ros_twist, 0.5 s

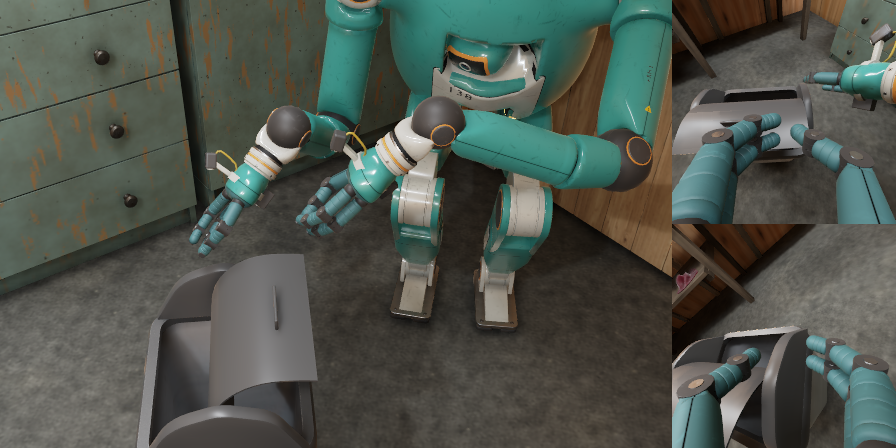R 505 -435 522, 59 -50 -63, -80 -40 -44, 48, tips 0 -33 146, 12 31 147, -12 31 147. L 550 -249 632, 19 -73 -65, -98 -19 -7, 9, tips 0 15 144, 12 -11 145, -12 -11 145. Camera 1411 -69 1312, -78 -13 -62, -16 99 0

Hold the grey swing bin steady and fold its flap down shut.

right_twist: {linear: {x: 0.003, y: 0.031, z: -0.018}, angular: {x: 0.01, y: 0.01, z: -0.35}}
right_gripper: {position: 0.048}
right_thumb: {thumb_x: 0.000, thumb_y: 0.000, thumb_z: 0.000}
right_index: {index_x: 0.000, index_y: 0.000, index_z: 0.000}
right_middle: {middle_x: 0.000, middle_y: 0.000, middle_z: 0.000}
left_twist: {linear: {x: 0.007, y: -0.056, z: -0.049}, angular: {x: -0.05, y: -0.13, z: -0.05}}
left_gripper: {position: 0.015}
left_thumb: {thumb_x: 0.000, thumb_y: 0.016, thumb_z: 0.007}
left_index: {index_x: 0.000, index_y: -0.017, index_z: 0.007}
left_middle: {middle_x: 0.000, middle_y: -0.017, middle_z: 0.007}
